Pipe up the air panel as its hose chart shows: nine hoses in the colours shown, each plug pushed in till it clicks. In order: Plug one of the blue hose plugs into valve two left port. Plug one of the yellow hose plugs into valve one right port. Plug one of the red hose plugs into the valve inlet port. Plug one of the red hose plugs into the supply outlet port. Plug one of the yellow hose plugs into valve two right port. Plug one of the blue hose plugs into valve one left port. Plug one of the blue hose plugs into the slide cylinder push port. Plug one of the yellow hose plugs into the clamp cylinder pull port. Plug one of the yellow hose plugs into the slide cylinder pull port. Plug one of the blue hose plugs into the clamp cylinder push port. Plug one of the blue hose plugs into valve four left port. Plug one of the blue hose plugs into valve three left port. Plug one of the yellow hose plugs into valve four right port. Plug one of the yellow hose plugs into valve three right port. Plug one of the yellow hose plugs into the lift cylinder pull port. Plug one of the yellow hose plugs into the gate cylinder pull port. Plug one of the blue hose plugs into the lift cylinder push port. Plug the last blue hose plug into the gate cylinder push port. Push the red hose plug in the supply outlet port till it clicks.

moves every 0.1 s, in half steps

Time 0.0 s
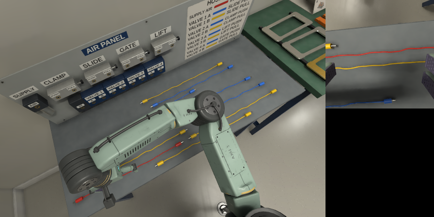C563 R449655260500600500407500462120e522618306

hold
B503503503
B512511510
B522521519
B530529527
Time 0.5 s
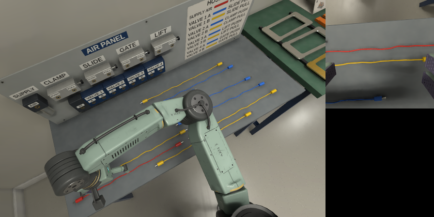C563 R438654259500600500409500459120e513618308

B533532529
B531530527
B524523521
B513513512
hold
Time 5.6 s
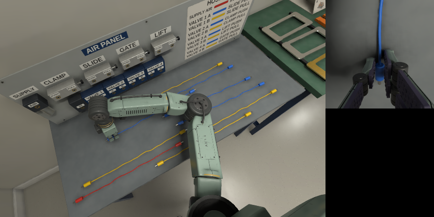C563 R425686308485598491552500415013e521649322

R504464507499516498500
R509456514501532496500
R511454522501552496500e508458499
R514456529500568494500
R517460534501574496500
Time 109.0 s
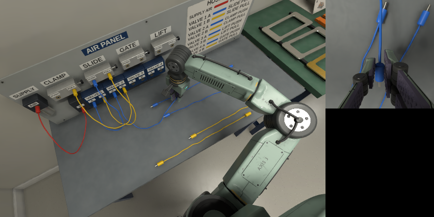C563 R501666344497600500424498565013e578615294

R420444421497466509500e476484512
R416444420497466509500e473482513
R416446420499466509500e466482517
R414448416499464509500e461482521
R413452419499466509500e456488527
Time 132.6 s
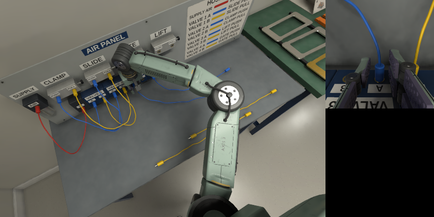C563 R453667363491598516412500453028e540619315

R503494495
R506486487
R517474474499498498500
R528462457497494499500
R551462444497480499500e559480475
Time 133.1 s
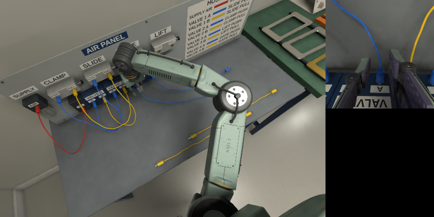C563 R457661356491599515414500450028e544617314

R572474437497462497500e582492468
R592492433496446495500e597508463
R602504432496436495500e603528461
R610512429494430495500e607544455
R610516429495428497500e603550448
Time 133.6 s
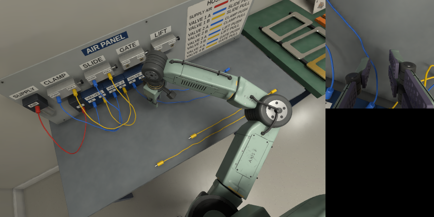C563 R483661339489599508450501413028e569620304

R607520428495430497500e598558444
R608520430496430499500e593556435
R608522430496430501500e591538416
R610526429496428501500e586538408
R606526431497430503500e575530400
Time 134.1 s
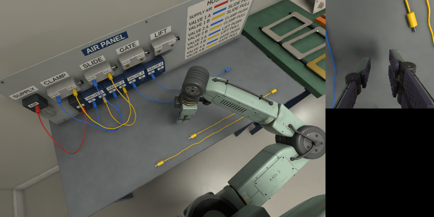C563 R511666320486599498511500401028e593633284

R601528434497432503500e570522391
R583524444499444503500e551510404
R559518460499460503500e531506431
R534512476499476503500e516500457
R514506491498490501500e507494481
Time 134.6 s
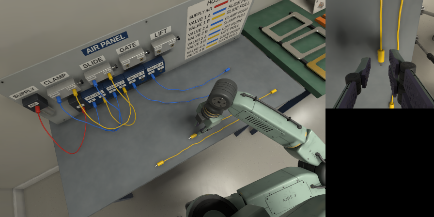C563 R527671310484598493546501411028e606636263

Re501498497
hold
hold
R497514499
R495530497
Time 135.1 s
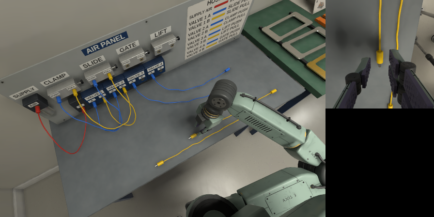C563 R527673309485598492547500412028e606637263

R492548496e502520499
R490558495e502524499
R492554494e503524497
R495542497
R497526499
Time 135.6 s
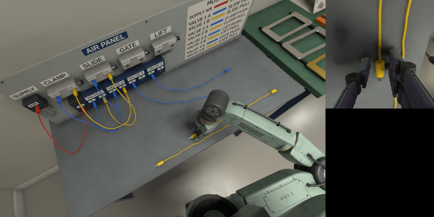C563 R525685309485598492547500412028e606642262

R500516500500498500500
R502508499
R500502500500500500500
R500502500500500500472
hold
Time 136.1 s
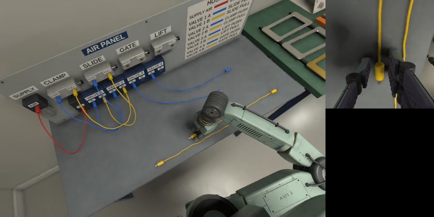C563 R525687308485598491547500412024e607644263

hold
hold
hold
hold
hold
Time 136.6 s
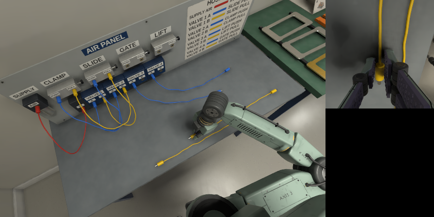C563 R525687308485598492547500412013e607644263

hold
hold
hold
R501492502
R499480504500504500500
R492464519499516498500
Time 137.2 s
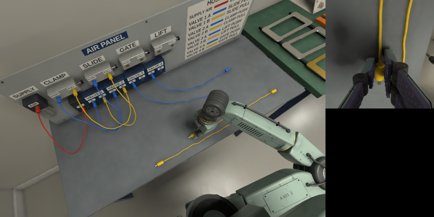C563 R525684309485598492545500411013e606643263

R481454538501532496500
R468450563501550496500e470432550
R461452582501564496500e459426557
R456454594501572496500e450424562
R453458597503576495500
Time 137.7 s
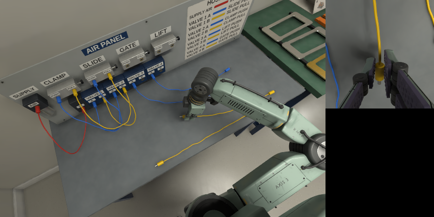C563 R515672328487599499495498400013e598627276

R452462599503578497500
R452466599504576501500
R451472602505576503500e438480564
R451476602507576502500e434484563
R451484602507574502500e434498563
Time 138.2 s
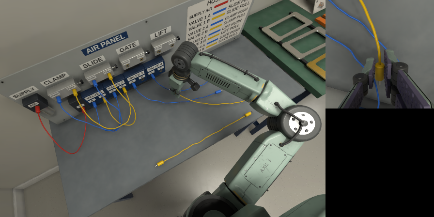C563 R502664354490599509433500426013e581617293

R455490596506568505500e435510561
R460502584504552505500
R467512569505532503500
R475520552504514501500
R480522542
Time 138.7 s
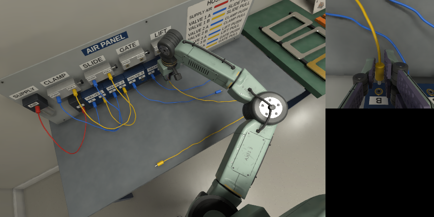C563 R493665373492599515413500452013e566619305

R486520530
R491510518
R496504508
hold
hold
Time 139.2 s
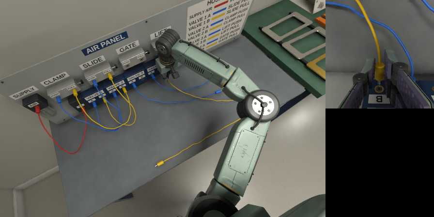C563 R491667376492599515413500451013e563621307

hold
R495500506500502500500
R494500513
R492502513500502500500
R495500510
R495500510e490494503
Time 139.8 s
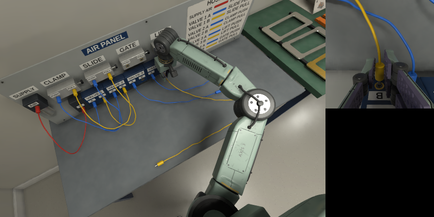C563 R490668378492599515412500452013e561622309

R495500512
R492500515
R491500518
R490500520
R490500520
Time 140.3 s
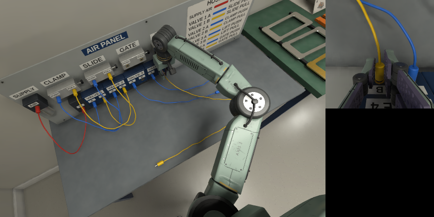C563 R488667381492599514412500452013e557622311

R491502518
hold
R499500504
R501502497
hold
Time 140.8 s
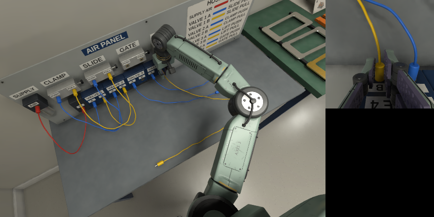C563 R488667382492599515412500452013e557622311

R501500497
hold
hold
R501500497498500501515
hold
hold
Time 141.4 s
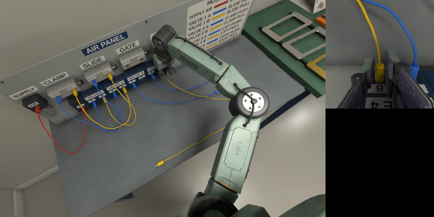C563 R488668382491599515412500452019e557622311

hold
hold
hold
R503496497
R507486489
R512474473
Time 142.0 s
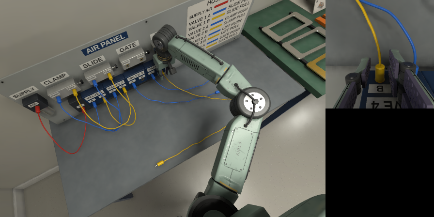C563 R489666381492599515412500452028e558622310

R517462455499496498500e529472474
R514462431499484496500e536470469
R506472408496468493500e538478469
R499488391493454492500e538490473
R493502385493446490500e533498477
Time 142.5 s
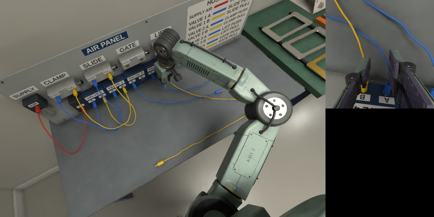C563 R491659361493599512423502436028e568616303

R488508378491440490500e528504483
R489512373489438491500e525508486
R489514373489438493500e520512490
R488516376487440494500e515516495
R488516376487440494500e509518501
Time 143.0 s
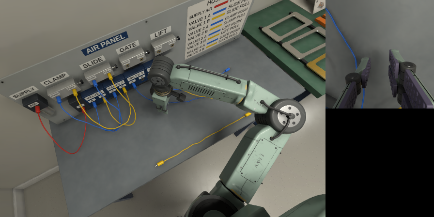C563 R489662329497600502468501405028e574618299

R488518378486440496500e504520505
R488520378487440498500e501526510
R488522376487440498500e495528516
R489522380487442500500e487524519
R488524384485442500500e481528525
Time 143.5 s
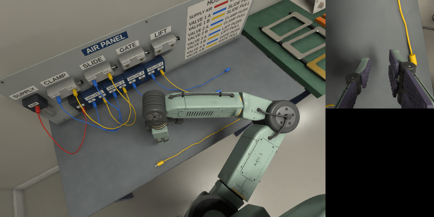C563 R486667297501600493521492402028e574624301

R491520404486452502500e478526524
R492516429488464502500e479518519
R495508459492480502500e485512511
R498504482
R499502496498498501500
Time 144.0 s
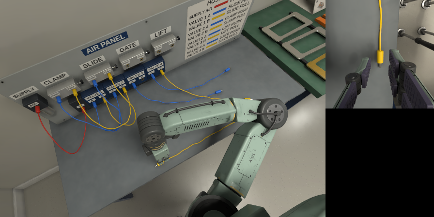C563 R485671281503599486546486412028e570628305

hold
R500500500
R501508497
R501520496
R500538494
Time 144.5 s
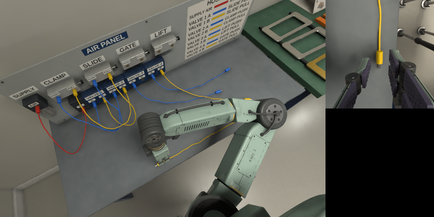C563 R485673281503599486546486412028e570629305

R501556491
R503560491
R502548493e506518500
R501532496
R501520497
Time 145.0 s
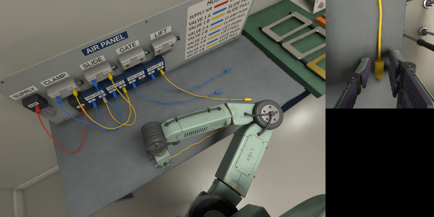C563 R485685279503599486546486412028e571634306

R500512500
hold
hold
R500500500500500500472
hold
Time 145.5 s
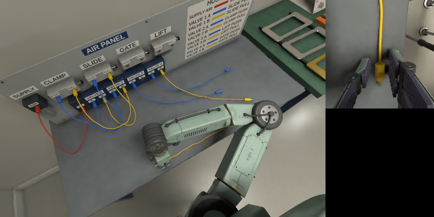C563 R485687279503599486546486412026e571635306

hold
hold
hold
hold
hold
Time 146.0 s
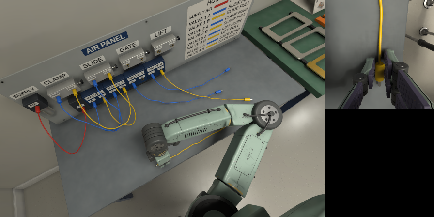C563 R485687279503599486546486412013e571635306

hold
hold
hold
R500490500
R499480504502502499500
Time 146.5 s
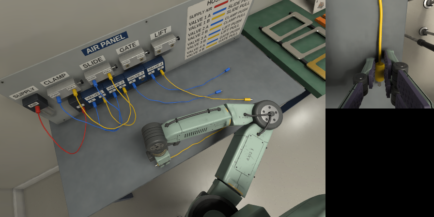C563 R485685279503599486546486412013e571635306

R496468520501512497500
R494458542503524497500
R489452571505542496500e501458489
R485456593509556495500e498448488
R482460607509564495500e491448490
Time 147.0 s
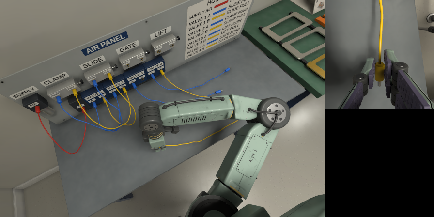C563 R483675295503599489514489402013e571626304

R482464607510564497500e486456494
R481466611510566497500e480458498
R483468610510564497500e475458500
R481472613510566499500e472462503
R481476611511566501500e466470507
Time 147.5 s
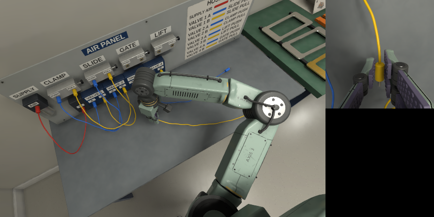C563 R478666324500600495456496410013e565615304

R481478611511564501500e464492518
R480482615511564501500e458510526
R480492609509562501500
R480498603507556502500
R479504586507540502500
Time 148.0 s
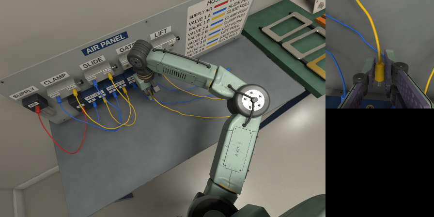C563 R473663352499600501416499446013e554615309

R478512568505524503500e461504517
R478520551
R481520540502502499500
R484518528
R488512516
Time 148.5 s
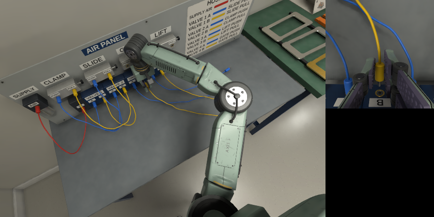C563 R468667364498600503412500452013e545618314

hold
R499502503
hold
hold
R498498507
R494498513
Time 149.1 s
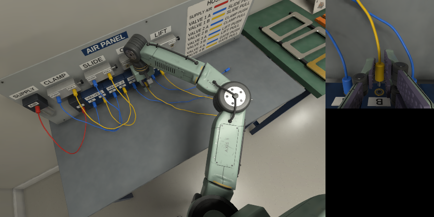C563 R467667365498600503412500452013e544619314

R492500513501500502500
R493502511503500501500
R497502509508500504500
R495502510510500505500
R495502510510500505500
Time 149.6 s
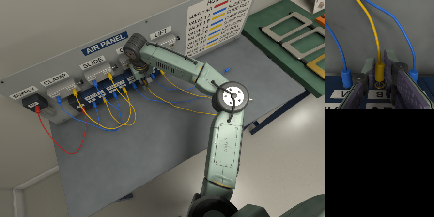C563 R466668367496600507412500452013e543619315

R495498510510502505500
R495496510511502507500
R495496512511500507500e513492494
R493496517510500505500
R490496520
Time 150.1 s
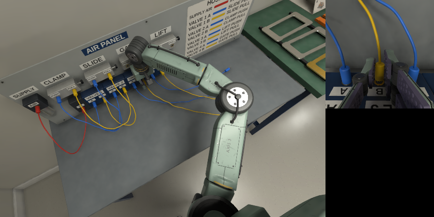C563 R465668369493599513412500452013e545619314

R490496520
hold
R500498506
R502498499503500501500
R501498497
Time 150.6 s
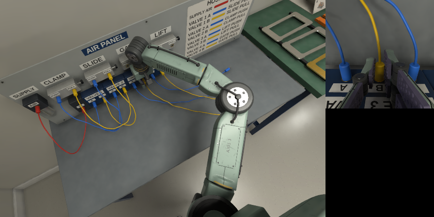C563 R464668370492599515412500452013e546619314

R501498497
hold
hold
R502498499500500500515
hold
hold
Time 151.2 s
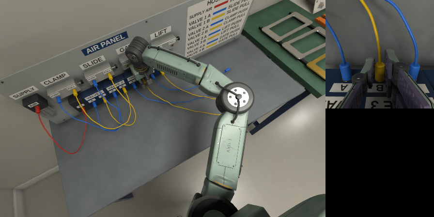C563 R464668370491598515412500452017e546619314

hold
hold
hold
R503494495
R506486487
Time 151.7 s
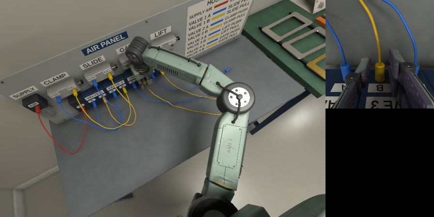C563 R465667369491598515412500452028e547619313

R515474476500502500500
R526464464498506501500e532496488
R545462456497520503500e549502482
R570474457493538504500e564496471
R590488459491554505500
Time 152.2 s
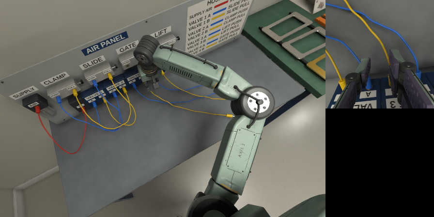C563 R477659359492599515405497470028e558617309

R601498461489566506500
R608506463489574504500e579490445
R609510465489576504500e575490440
R608510463489576504500e572490435
R608512463489576504500e568490430
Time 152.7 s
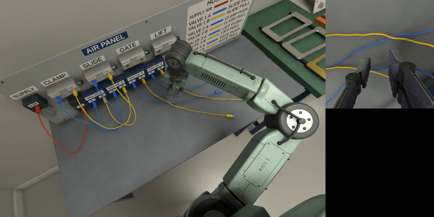C563 R505661350496599510407493536028e578615294

R611514465490576503500e565494427
R612516464490576501500e565520435
R610516463492576501500e559524435
R608518463492576501500e551512429
R606518464493576498500e543496423
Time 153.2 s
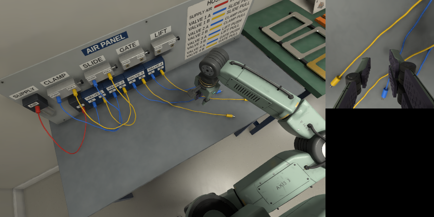C563 R534665340499600505452495587028e595617275

R609518465493576498500e536492421
R605520467495572497500e530492423
R600520466495570497500e524494429
R583516471497560497500e517494442
R558512479497542497500e509494462
